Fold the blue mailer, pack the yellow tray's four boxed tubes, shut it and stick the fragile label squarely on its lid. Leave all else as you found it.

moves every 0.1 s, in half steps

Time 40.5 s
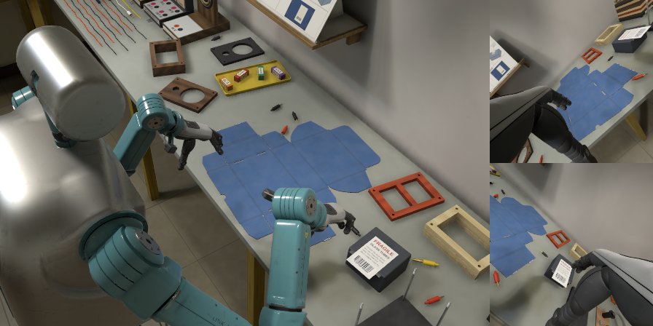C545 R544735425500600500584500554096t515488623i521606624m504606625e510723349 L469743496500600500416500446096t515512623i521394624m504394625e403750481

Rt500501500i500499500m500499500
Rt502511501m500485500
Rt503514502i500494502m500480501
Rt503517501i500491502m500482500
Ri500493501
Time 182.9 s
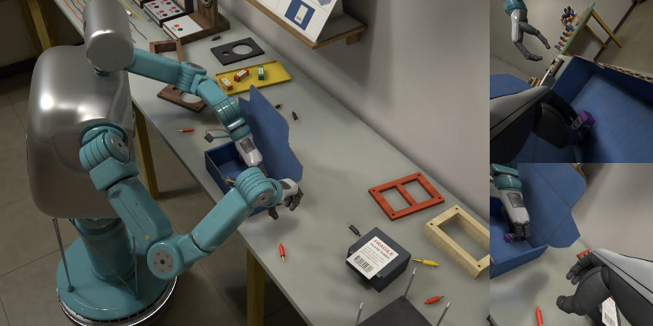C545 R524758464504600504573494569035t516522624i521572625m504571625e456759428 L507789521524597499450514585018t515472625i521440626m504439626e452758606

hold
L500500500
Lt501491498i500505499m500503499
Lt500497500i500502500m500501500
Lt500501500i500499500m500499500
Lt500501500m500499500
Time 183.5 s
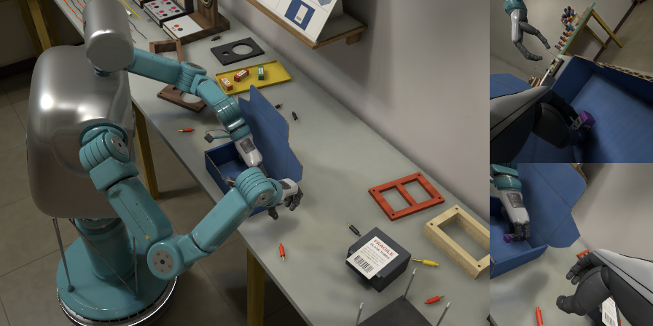C545 R524758464504600504573494569035t516522624i521572625m504571625e456759428 L507789521525597499450514585020t515473625i521439626m503439626e451758606

Lt500502500i500498500m500498500
Lt500502500i500498500m500497500
Lt500505500i500493500m500493500
Lt500509499i500488499m500488499
Lt500508499i500488499m501489499
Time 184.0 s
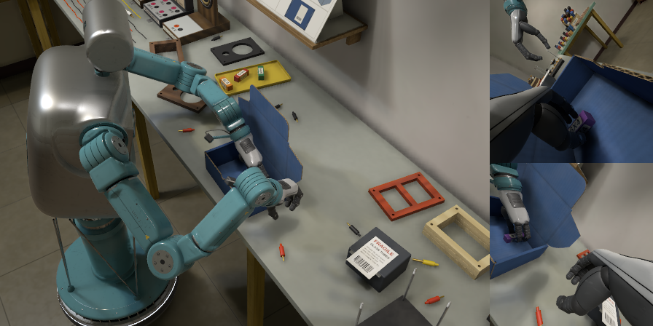C545 R524758464504600504573494569035t516522624i521572625m504571625e456759428 L507789521525597499450514585033t515479625i521431626m503431626e451758606

Lt500504500
Li500497500
hold
L500496500
L500478500e507482504
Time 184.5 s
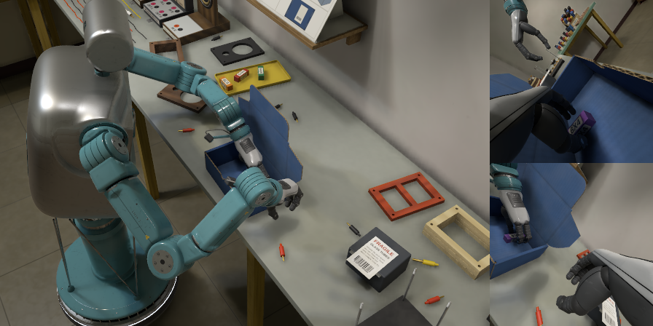C545 R524758464504600504573494569035t516522624i521572625m504571625e456759428 L507788521524597499450514585044t515483625i521424625m504424625e452758606

L500454500
L499424502
L497404505
L480412528500498500500
L461436554500494500500
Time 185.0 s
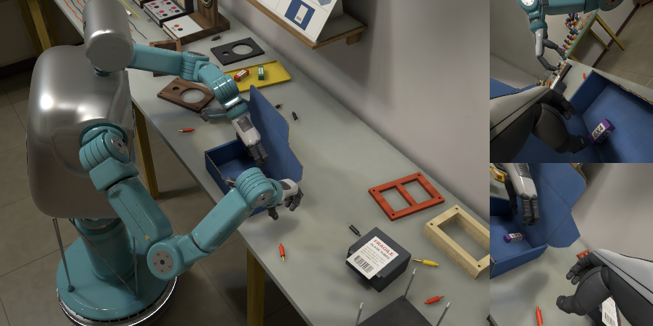C545 R524758464504600504573494569035t516522624i521572625m504571625e456759428 L505768525525597499449514585044t515483625i521424625m504424625e455748608

L446468577500492500500
L434490589500490500500
L430504594502488501500
L432506595502488501500
L433506596502490501500e443504590
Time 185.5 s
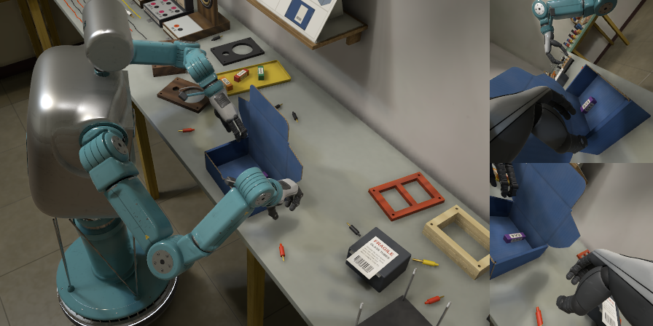C545 R524758464504600504572494569035t516522624i521572625m504571625e456759428 L490766546526597501442514580044t515483625i521424625m504424625e446751630

L435504597501490503500e435500592
L444504601501486503500e428498588
L459504607501482503500e419496585
L484502612499478502500e416488577
L506500613500474500500e419482567
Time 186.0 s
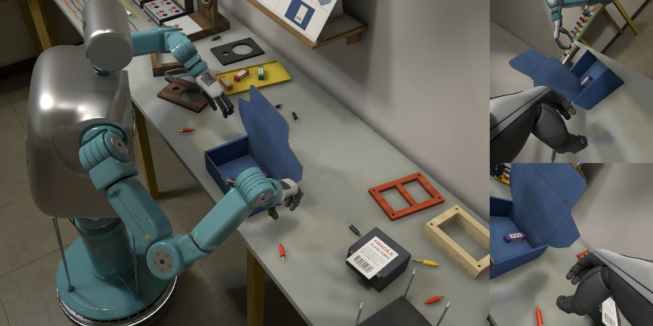C545 R523758464504600504572494569035t516522624i521572625m504571625e456759428 L478766577525597505429515569044t515483625i521424625m504424625e427749653

L526500610502472501500e431480551
L538498608502470501500e445478538
L544498607500470500500
L546498608500470500500
L546498608502470501500
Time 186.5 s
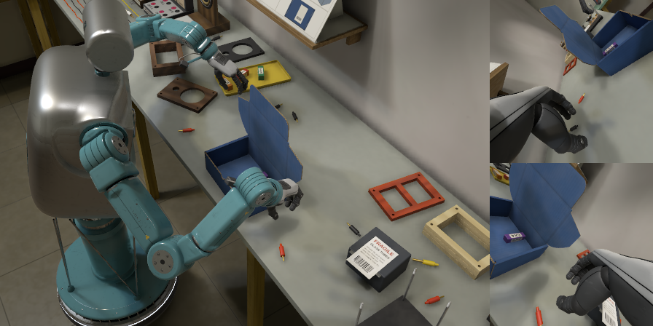C545 R524758464504600504573494569035t516522624i521572625m504571625e456759428 L488766606522597511413514548044t515483625i521424625m504424625e412744663

L544496607502468501500
L544496607500468500500
L544496607501470498500
L544498607501470498500
L544500607501470498500
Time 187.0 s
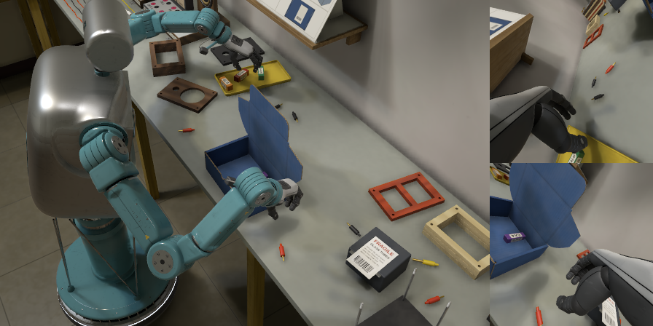C545 R524758464504600504573494569035t516522624i521572625m504571625e456759428 L500765634518597517403514522044t515483625i521424625m504424625e407742665

L543508604500470500500
L543522599502472501500
L539546590503474499500
L532566575501478498500e507514492
L523572554501484498500
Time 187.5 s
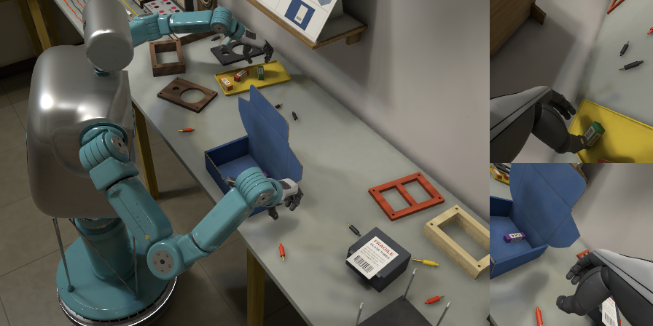C545 R524758464504600504572494569035t516522624i521572625m504571625e456759428 L510775658513597521401514499044t515483625i521424625m504424625e410744664

L515562536501490498500
L509540516
L504514505500498500500
hold
hold
hold
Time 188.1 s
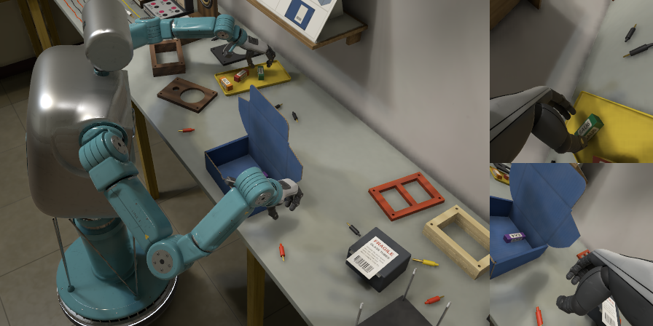C545 R524758464504600504572494569035t516522624i521572625m504571625e456759428 L511782661513597521401514496044t515483625i521424625m504424625e410747663

hold
L500516500500498500500t500493500i500505500m500505500
L500532500
L500540500500496500500t500494500i500505500m500505500
L503536499t500495500i500504500m500505500
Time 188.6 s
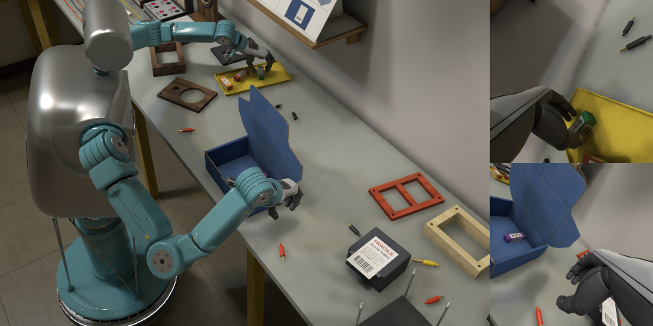C545 R524758464504600504572494569035t516522624i521572625m504571625e456759428 L511788661512597521401514494032t515476625i521429625m504429625e410749662

L501522498t500495500i500504500m500505500
Lt500495500i500504500m500505500
Lt500495499i500504500m500505500
Lt500495499i500504500m500505500
Lt500496500i500505500m500505500
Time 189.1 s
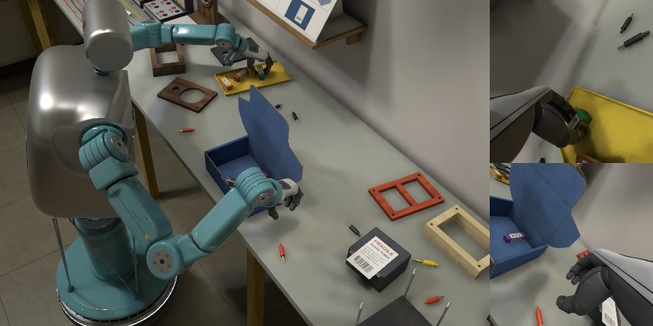C545 R524758464504600504573494569035t516522624i521572625m504571625e456759428 L511790661512597521401514494020t515470624i521435625m504436626e410750661

Lt500501500i500502500m500499500
Lt500497499m500501499
Lt501492498i500503499m500502499
Lt501489497i500505498m500504499
L500498500
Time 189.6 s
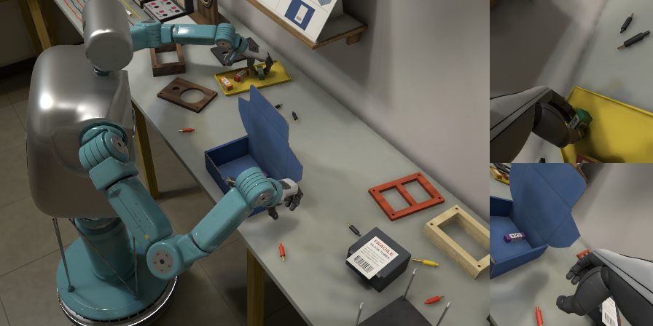C545 R524758464504600504573494569035t516522624i521572625m504571625e456759428 L511790661512597521401514494018t515469624i521436625m504436625e410750662

L500484500t501490497i499506498m500505498
L500466500
L500458500
L500462500m500504499
L500476500
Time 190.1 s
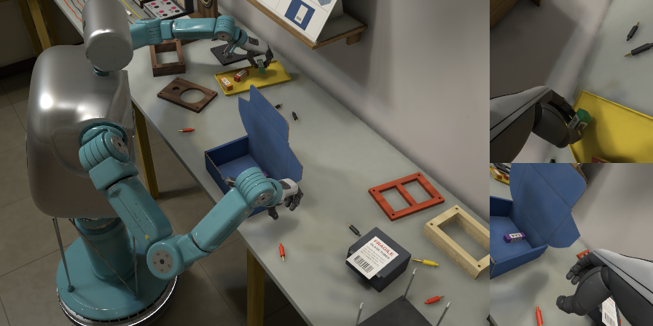C545 R524758464504600504573494569035t516522624i521572625m504571625e456759428 L511782661512597521401514494018t516469624i520436625m504437625e411747662

hold
hold
hold
L494476485500504500500
L486450467500508500500
L476432448500514500500
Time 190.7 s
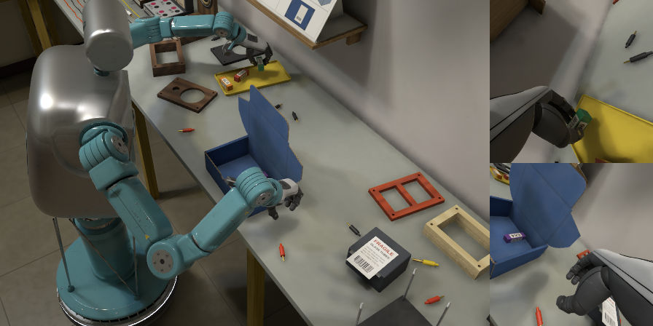C545 R524758464504600504572494569035t516522624i521572625m504571625e456759428 L510776658513597521401514496018t516469624i520436625m504437625e410745663

L468432434500520500500t499490498
L462446420500524500500
L457466408500528500500e485484510
L454488401499530502500
L452500400499530502500
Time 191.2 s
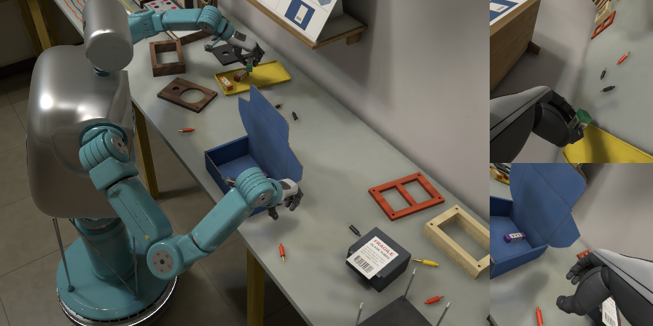C545 R524758464504600504573494569035t516522624i521572625m504571625e456759428 L500765636518597518403514518018t515469624i520436625m504436625e407741666

L452504400499530502500
L453504399499530502500
L453506399499530502500
L453506399500530500500
L452504400500528500500
